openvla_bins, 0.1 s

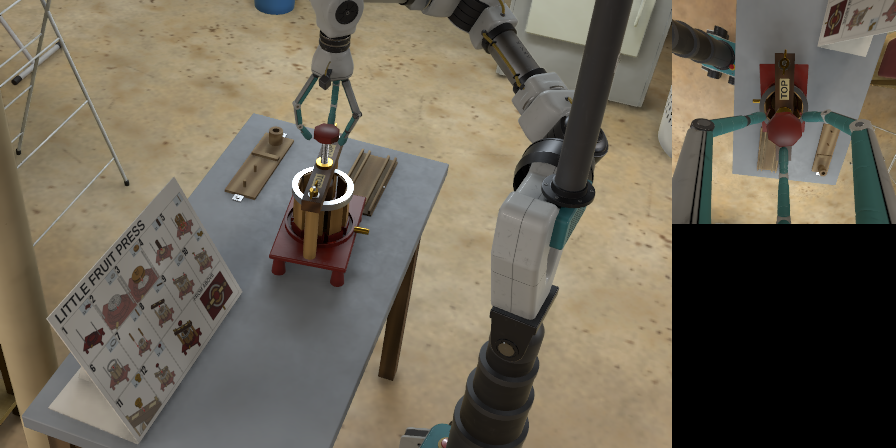R -18 -189 1830, -8 75 66, -75 -48 45, 64, tips 0 -39 199, 33 19 199, -34 19 199. Base. Camera 1378, 7 -75 -66

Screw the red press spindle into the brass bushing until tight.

128 128 128 131 94 98 82 128 128 128 128 128 128 128 128 128 128 128 128
